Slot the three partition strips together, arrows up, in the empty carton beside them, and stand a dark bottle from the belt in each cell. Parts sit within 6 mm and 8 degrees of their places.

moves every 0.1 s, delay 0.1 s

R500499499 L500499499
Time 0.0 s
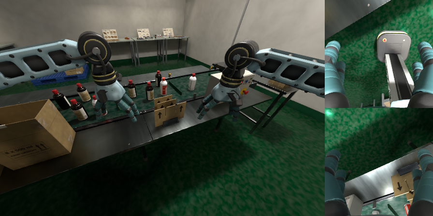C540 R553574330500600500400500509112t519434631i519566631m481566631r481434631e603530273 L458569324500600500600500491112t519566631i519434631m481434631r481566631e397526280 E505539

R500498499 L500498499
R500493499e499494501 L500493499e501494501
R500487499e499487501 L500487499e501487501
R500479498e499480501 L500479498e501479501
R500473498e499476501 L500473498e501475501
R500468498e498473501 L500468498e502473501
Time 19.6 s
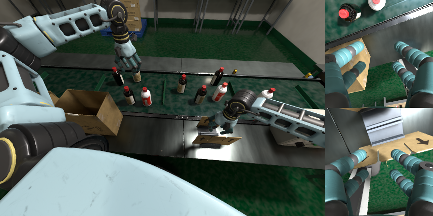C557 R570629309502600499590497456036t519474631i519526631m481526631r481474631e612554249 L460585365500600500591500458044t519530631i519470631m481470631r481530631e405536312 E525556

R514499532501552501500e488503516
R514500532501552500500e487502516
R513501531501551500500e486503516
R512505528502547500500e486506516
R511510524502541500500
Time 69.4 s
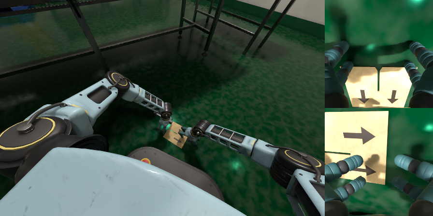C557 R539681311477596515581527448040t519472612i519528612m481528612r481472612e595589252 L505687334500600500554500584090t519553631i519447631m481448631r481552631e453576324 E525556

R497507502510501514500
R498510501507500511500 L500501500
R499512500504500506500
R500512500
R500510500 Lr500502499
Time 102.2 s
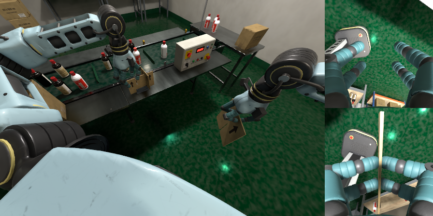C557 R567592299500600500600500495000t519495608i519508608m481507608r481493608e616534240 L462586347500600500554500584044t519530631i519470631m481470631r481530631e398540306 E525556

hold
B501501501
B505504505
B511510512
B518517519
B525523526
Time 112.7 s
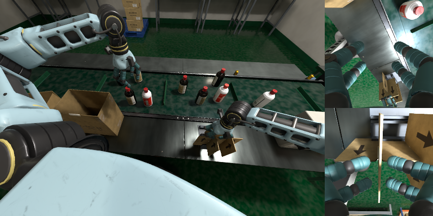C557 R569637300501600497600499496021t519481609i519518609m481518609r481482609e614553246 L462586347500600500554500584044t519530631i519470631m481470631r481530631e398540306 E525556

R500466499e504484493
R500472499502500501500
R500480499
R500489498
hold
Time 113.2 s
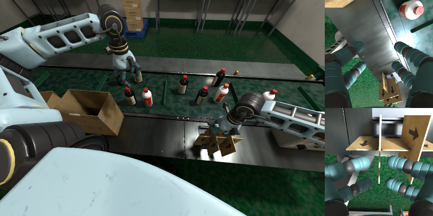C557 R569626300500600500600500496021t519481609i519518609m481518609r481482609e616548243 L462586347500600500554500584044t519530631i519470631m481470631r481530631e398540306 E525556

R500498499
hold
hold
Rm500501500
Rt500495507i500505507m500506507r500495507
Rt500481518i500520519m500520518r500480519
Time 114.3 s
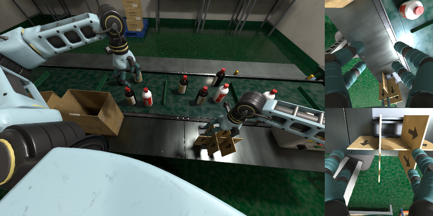C557 R569625300500600500600500496110t519437631i519563632m481563632r481437632e616548243 L462586347500600500554500584044t519530631i519470631m481470631r481530631e398540306 E525556

hold
Rt500504500i500495500m500494500r500506500
R501500499500502500500t500512500i500489500m500488500r500512500
R502500498500505500500i500489500
R503500498500511500500t500510499i500490499m500489499r500510499
R504499498500516500500t500510499i500490499m500489499r500510499
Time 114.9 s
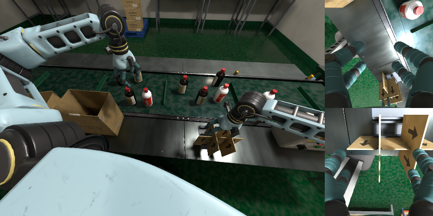C557 R569625300500600500600500493096t519445632i519557632m481556632r481443632e616548243 L462586347500600500554500584044t519530631i519470631m481470631r481530631e398540306 E525556

R505499498500522500500t500511500i500489500m500489500r500511500
R506499498500525499500t500512500i500488500m500488500r500512500
R506500498500527499500t500512500i500488500m500487500r500512500
R506500498500527500500t500512500i500488500m500488500r500512500
R506499498500528500500t500512500i500488500m500488500r500512500
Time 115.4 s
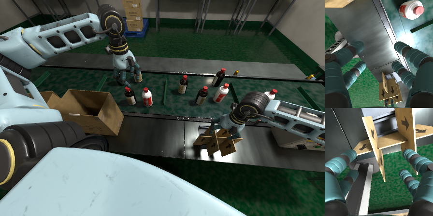C557 R571625299500600500591500459061t519463631i519540631m481538631r481460631e617548241 L462586347500600500554500584044t519530631i519470631m481470631r481530631e398540306 E525556

R506499498500528500500t500505500i500488500m500489500r500512500
R506499498500528500500t500505500i500495500m500495500r500505500e500498499
R506500498500527500500t500503500i500495500m500496500r500505500
R507499498500527499500t500504499i500496499m500496499r500504499
R507500498500527499500t500508498i500488497m500488497r500512497
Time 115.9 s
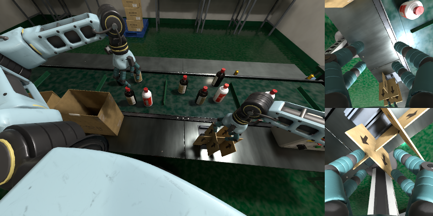C557 R574625299500600500566500425040t519473631i519529631m481528631r481472631e618548239 L462586347500600500554500584044t519530631i519470631m481470631r481530631e398540306 E525556

R506499498500528500500t500503499i500495499m500495499r500505499
R506500498500528500500t500499501i500501501m500502501r500499501
R506499498500527500500
R506500498500527500500r500496501
R506501498500527500500t500499500
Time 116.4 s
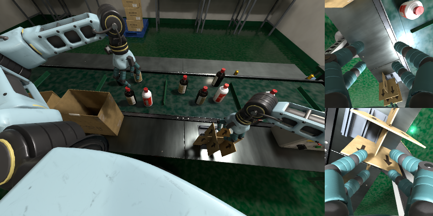C557 R576625299500600500534500406033t519475631i519524631m481524631r481476631e618548238 L462586347500600500554500584044t519530631i519470631m481470631r481530631e398540306 E525556

R506504498500525500500
R505508498500521500500
R503513498500516500500
R502514499500510500500e499503504
R501513499500505500500
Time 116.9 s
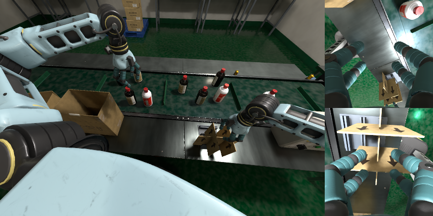C557 R579628298500600500497500400036t519474631i519526631m481526631r481474631e619550237 L462586347500600500554500584044t519530631i519470631m481470631r481530631e398540306 E525556

R500508499
R500504498
hold
hold
hold
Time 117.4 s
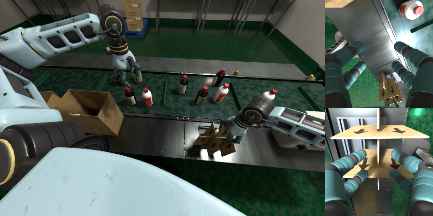C557 R579632298500600500495500400036t519474631i519526631m481526631r481474631e618551238 L462586347500600500554500584044t519530631i519470631m481470631r481530631e398540306 E525556

R500503499t500505500i500494500m500494500r500505500
R500507500500501500500
R500515500t500505500i500494500r500505500
R500521499t500505500i500494500m500494500r500505500
R500527499t500505500i500494500m500494500r500505500
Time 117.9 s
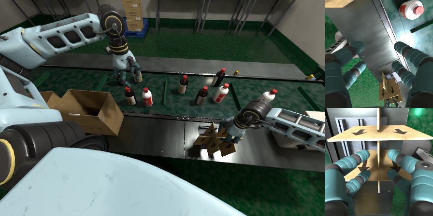C557 R579636299500600499494499400024t519480631i519520631m481520631r481479631e618553239 L462586347500600500554500584044t519530631i519470631m481470631r481530631e398540306 E525556

R500530499501500499500t500505500i500494500m500494500r500505500
R500527499t500505500i500494500m500494500r500505500
R500522499t500505500i500494500m500494500r500505500
R500514499t500505500i500494500m500494500r500505500
R500507499t500505500i500494500m500494500r500505500
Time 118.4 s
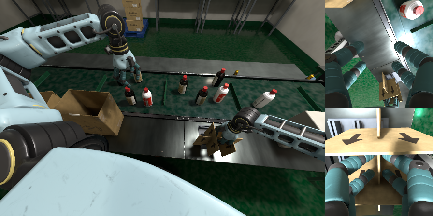C557 R579647299500600500494500400007t519488631i519511631m481511631r481486631e616558241 L462586347500600500554500584044t519530631i519470631m481470631r481530631e398540306 E525556

Rt500505500i500494500m500494500r500505500
Rt500505500i500497500m500494500r500505500
R500500499t500505500i500500499m500500499r500505500
Rt500500499r500505500
R500499499t500504498i500492497m500492497r500505498
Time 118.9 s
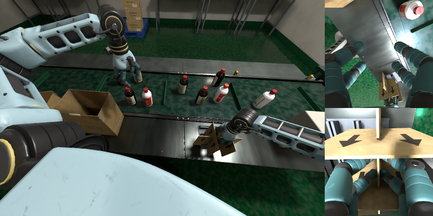C557 R579647299500600500494500400001t519492632i519509632m481509632r481492632e616558241 L462586347500600500554500584044t519530631i519470631m481470631r481530631e398540306 E525556

R500497499t500509496i500482492m500481492r500512494
R500492499t500515493i500474487m500474487r500520489
R500486499t500516491i500475485m500474485r500522486
R500478499i500476486r500523486
R500472499m500476486
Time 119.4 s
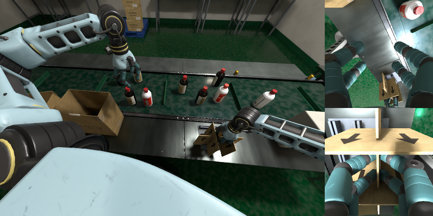C557 R579643299501600500494500400000t519493631i519506631m481506631r481493631e617556240 L462586347500600500554500584044t519530631i519470631m481470631r481530631e398540306 E525556

R500465499t500516492
R501458500e504480494
R500451499500499500500
R500443499499498500500
R500436499499497500500
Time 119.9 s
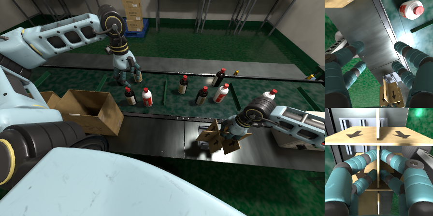C557 R579625299501600501495501400000t519493631i519506631m481506631r481493631e619548236 L462586347500600500554500584044t519530631i519470631m481470631r481530631e398540306 E525556

R500430499499496500500
R500426499499496500500
R500424499499495500500e498473495
R499424499499494501500e496472497
R499427499500492501500e494473499
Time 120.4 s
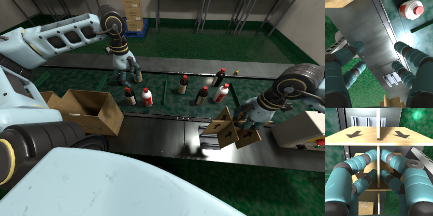C557 R579593299500600501501501400000t519493631i519506631m481506631r481493631e619537233 L462586347500600500554500584044t519530631i519470631m481470631r481530631e398540306 E525556

R499437499499488500500
R500448499499483500500
R500463499499475500500
R500476499500468500500
R500488499500463500500
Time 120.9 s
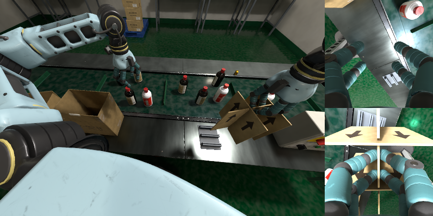C557 R579573299500600500525500403000t519493631i519506631m481506631r481493631e617531233 L462586347500600500554500584044t519530631i519470631m481470631r481530631e398540306 E525556

R500495498500460500500
R500498498500459500500
R500499499500460500500e500501501
R500500499500464500500
R500500499500470500500
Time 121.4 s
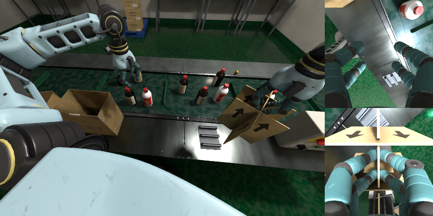C557 R579571299500600500578500438000t519493631i519506631m481506631r481493631e617531234 L462586347500600500554500584044t519530631i519470631m481470631r481530631e398540306 E525556

R500499499501478500500
R501499498501486500500
R501500498500492500500
hold
R500500499500499500500
